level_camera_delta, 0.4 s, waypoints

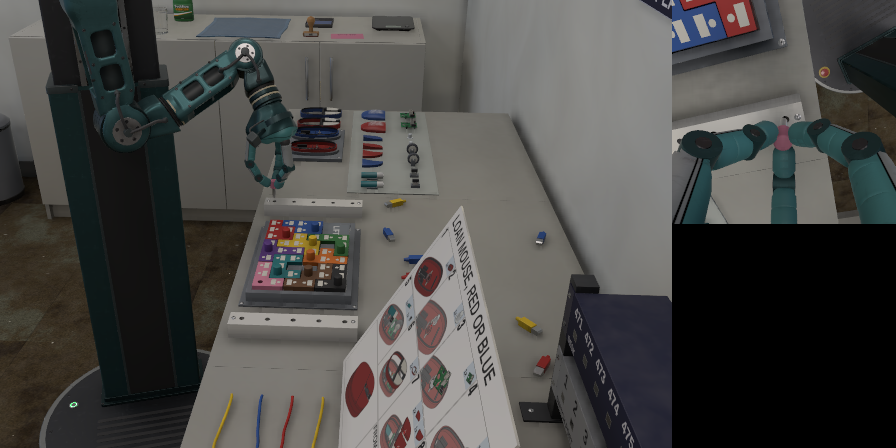R -123 610 1328, 0 100 0, -69 0 72, 10, tips 0 -14 152, 11 6 152, -11 6 153. Base. Camera 687, 0 47 88, 100 0 0

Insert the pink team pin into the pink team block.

R509483427498535503490t500509496i491494494m511493494 B500500500
